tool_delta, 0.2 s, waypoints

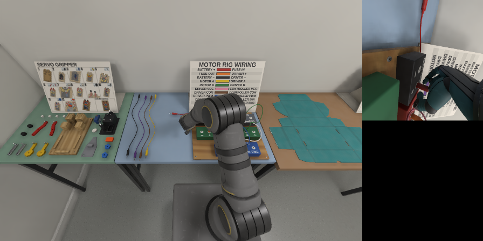R 148 649 533, 78 60 15, -18 -1 98, 12, tips 12 24 90, 14 59 91, 5 37 55. Base. Head 0 52. Camera 703, 0 79 62, 100 0 0

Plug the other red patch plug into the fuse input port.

R493500478501500501508t501494501i500503500m500500505 B500500500
